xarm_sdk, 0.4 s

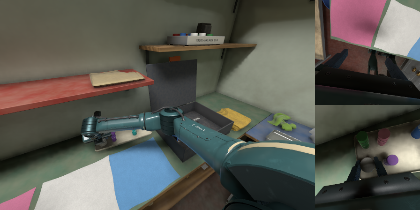R 631 -37 43, 56 -8 -82, -13 -99 1, 38. L 330 269 210, 0 0 -100, 0 -100 0, 110. Base. Head -33 30. Camera 105 -49 497, 73 -47 -50, -55 -84 0
right.set_servo_cartesian([630.8, -37.0, 42.8, 179.6, -34.8, -7.5])
right.set_gripper_position(296)
left.set_servo_cartesian([330.1, 269.2, 209.8, 180.0, 0.0, 0.1])
left.set_gripper_position(850)
base.move(0.0, 0.0, 0.0)
head.move(-33.1, 30.0)

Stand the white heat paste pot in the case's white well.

right.set_servo_cartesian([628.2, -37.1, 48.6, 179.7, -34.8, -7.5])
right.set_gripper_position(249)
head.move(-33.0, 30.2)
